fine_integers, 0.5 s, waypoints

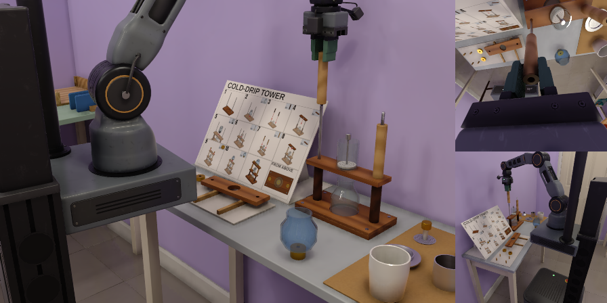R 558 -69 404, 0 0 -100, 16 -99 0, 23. Base. Camera -277 -985 588, 49 81 -33, 85 -52 -2
55846,-6919,40363,-31282,-2517,-30,2310,0,0,0

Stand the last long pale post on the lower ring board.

55875,-6913,30725,-31281,-2519,-33,0,-4,0,-3
